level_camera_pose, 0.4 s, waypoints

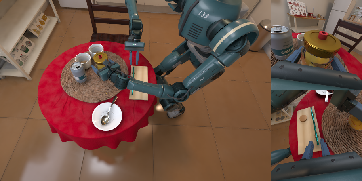R 24 652 595, -1 77 -64, -100 1 3, 24. L -161 623 553, -60 27 75, 78 1 62, 84. Base. Camera 706, 5 85 53, 100 -5 0
R506663399499577436400501503024 L460656388440527575578501562084 B500500500

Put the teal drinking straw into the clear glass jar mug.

R506669396499576436400501504024 L460656388440527575578501562064
